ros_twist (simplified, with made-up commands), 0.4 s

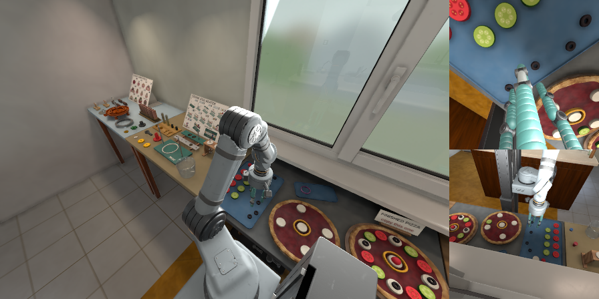R 185 -349 70, -1 1 -100, 9 -100 -1, 51. Base. Camera -4 103 761, 51 -59 -63, -76 -65 0

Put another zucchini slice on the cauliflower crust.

twist: {linear: {x: 0.219, y: 0.023, z: -0.033}, angular: {x: 0.00, y: 0.00, z: 0.00}}
gripper: {position: 0.051}
cmd_vel: {linear: {x: 0.000, y: 0.000}, angular: {z: 0.000}}
